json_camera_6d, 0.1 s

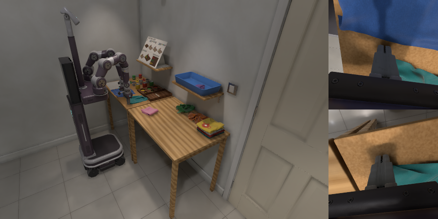R -383 -69 1955, -3 85 53, -55 -46 70, 2. L -458 -159 2105, 0 88 47, 84 -26 48, 2. Base. Camera 951, 2 -86 -50
{"right": {"position": [-0.383, -0.069, 1.955], "rotation": [-0.837, 0.267, -0.478, -0.546, -0.456, 0.703], "gripper": 0.002}, "left": {"position": [-0.458, -0.159, 2.105], "rotation": [-0.543, -0.397, 0.740, 0.840, -0.258, 0.478], "gripper": 0.002}, "base": [0.000, 0.000, 0.000]}

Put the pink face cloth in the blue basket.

{"right": {"position": [-0.383, -0.069, 1.955], "rotation": [-0.837, 0.266, -0.478, -0.546, -0.456, 0.703], "gripper": 0.002}, "left": {"position": [-0.458, -0.160, 2.105], "rotation": [-0.543, -0.397, 0.740, 0.840, -0.258, 0.478], "gripper": 0.004}, "base": [0.000, 0.000, 0.000]}
